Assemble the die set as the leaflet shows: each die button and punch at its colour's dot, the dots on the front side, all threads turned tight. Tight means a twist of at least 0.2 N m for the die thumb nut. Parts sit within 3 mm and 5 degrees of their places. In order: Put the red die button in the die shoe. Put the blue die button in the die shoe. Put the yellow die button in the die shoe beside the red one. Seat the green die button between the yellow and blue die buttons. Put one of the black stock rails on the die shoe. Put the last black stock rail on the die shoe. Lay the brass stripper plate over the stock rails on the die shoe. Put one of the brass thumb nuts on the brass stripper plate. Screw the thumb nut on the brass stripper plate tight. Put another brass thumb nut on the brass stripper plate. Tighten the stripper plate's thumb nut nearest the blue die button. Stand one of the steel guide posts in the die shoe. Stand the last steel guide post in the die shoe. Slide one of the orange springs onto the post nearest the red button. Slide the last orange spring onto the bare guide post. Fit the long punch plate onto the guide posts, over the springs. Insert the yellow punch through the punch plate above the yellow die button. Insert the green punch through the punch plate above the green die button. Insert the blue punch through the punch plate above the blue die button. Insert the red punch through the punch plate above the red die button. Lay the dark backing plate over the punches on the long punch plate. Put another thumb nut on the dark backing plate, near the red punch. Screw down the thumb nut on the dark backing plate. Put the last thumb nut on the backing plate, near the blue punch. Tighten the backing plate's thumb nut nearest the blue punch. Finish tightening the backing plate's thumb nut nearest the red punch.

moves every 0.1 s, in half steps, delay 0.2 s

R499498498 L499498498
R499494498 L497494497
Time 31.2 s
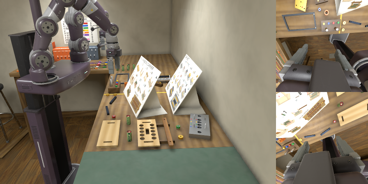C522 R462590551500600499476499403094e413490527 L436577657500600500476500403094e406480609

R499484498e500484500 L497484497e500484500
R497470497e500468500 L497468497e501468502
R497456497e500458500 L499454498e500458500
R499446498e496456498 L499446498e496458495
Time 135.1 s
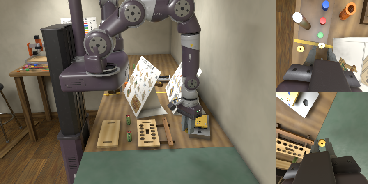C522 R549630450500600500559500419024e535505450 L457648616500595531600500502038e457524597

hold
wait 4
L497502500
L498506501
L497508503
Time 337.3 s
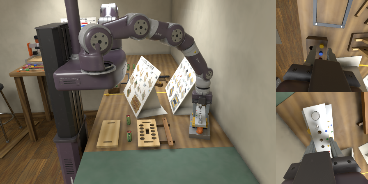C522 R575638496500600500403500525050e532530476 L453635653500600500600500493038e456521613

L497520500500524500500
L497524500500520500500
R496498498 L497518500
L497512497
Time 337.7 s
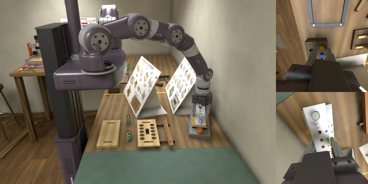C522 R576638496500600500403500525055e532531476 L453639654500600500597500478032e456525614

L497506497502500499500
R499494498 L499504498502500499475
R497478497 L499500498
R496458495
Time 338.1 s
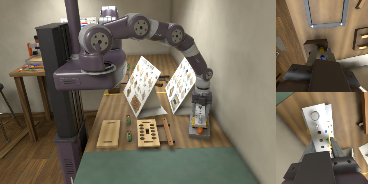C522 R575638496500600500403500525055e532530476 L453641654500600500597500476018e455527614

R489434486500496500500
R477422472500490500500
R462420451498482501500
R446426431498474501500
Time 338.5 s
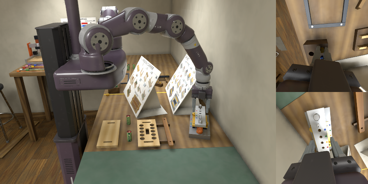C522 R574628494500600500403500523055e531522476 L453641654500600500597500477014e455527614

R435430418498470501500
R432432414498468501500 L497494497
R433434413500468503500 L499478498
R434436414498468504500 L499454498
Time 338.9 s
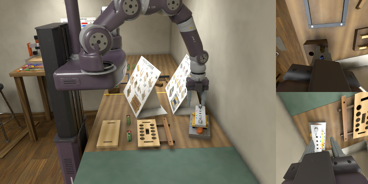C522 R561611478501600500400501501055e525495466 L453641654500600500597500477014e455527614

R433436413497466503500 L500424497
R432436414498468501500 L504404492
R432434414498468501500 L517398476
R434438417497468503500 L533404455
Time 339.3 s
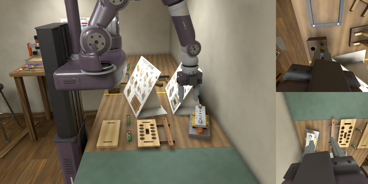C522 R547597460501600500403501477055e515478454 L454627654500600501597500477014e456514612

R443446428498472504500 L549412437
R455456439498478504500 L561420424
R467468454497484503500 L568424416
R477478469498488501500 L568426413
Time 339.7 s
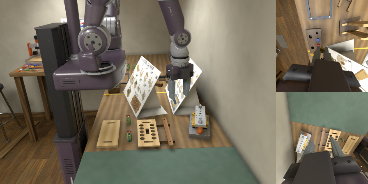C522 R535585445501600500409501458055e502467444 L463608641500600502597500477014e462493603

R488488482 L568424413
L568424413
L568424413
L568426413
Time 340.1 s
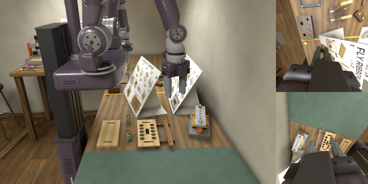C522 R532583441501600500412500453055e498464443 L478593623500600502597501477014e471476588

L568426413
L568428410
L571438407497502500500
L573454403
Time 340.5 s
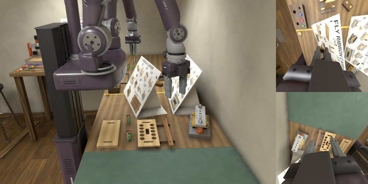C522 R533583441500600500412500453055e498464443 L492577605500600502597501477014e475463569

L578470400
L581484397
L583492396
L583496396
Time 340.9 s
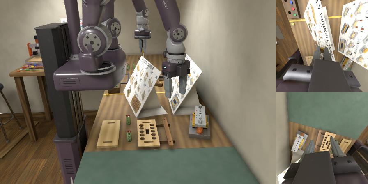C522 R532583441500600500412500453055e498464443 L509571584499600502597501476014e479458555

L581498397
L580498395
L580504395
R497498500 L580512395
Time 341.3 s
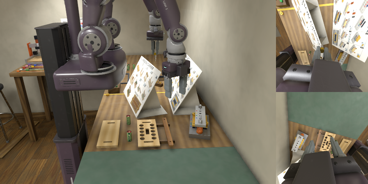C522 R533583441500600500412500453055e498464443 L526570563499600502597501476014e486459547

L576532404
L571552407
L568566410
L567572414
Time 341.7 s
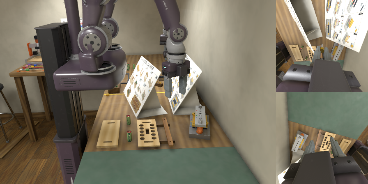C522 R533583441500600500412500453055e498464443 L543577542499600501597501476014e501466540

L567574414
L567572414
L565572415
L564574414
